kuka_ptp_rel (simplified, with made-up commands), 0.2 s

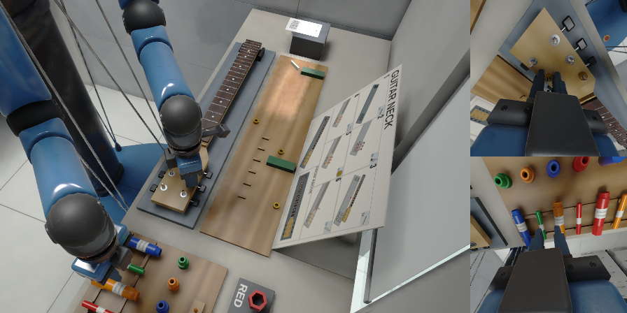R joints 35 2 109 0 -111 -35, 373 -425 83, 0 0 -100, -1 -100 0, 23. L joints -50 26 71 0 -97 -94, 413 -173 57, 0 0 -100, -59 81 0, 20. Torso joints 725. Base. Camera 631 -537 742, -16 55 -82, 94 33 3

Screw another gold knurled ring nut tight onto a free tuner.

L: PTP_REL {A1 0.00, A2 0.09, A3 -0.17, A4 -0.01, A5 -0.03, A6 25.59}
